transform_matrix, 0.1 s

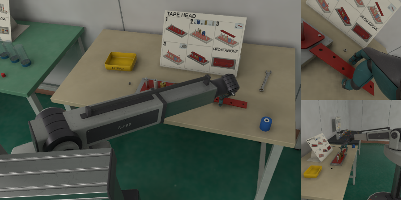R 490 -596 19, 2 8 -100, 95 -32 -1, 58, tips 15 11 122, 24 84 123, 7 84 123, -8 30 75, -18 32 66. Base. Camera -508 -346 1058, 70 6 -71, -1 -100 -10
matrix: 0.317 0.948 0.022 0.490 0.944 -0.318 0.083 -0.596 0.086 -0.006 -0.996 0.019; gripper: 0.058; thumb: 0.015 0.011 0.122; index: 0.024 0.084 0.123; middle: 0.007 0.084 0.123; ring: -0.008 0.030 0.075; little: -0.018 0.032 0.066
base: 0.000 0.000 0.000

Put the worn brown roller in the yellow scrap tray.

matrix: 0.318 0.948 0.022 0.490 0.944 -0.318 0.083 -0.596 0.086 -0.006 -0.996 0.036; index: 0.024 0.083 0.123; ring: -0.008 0.031 0.077; little: -0.017 0.032 0.068
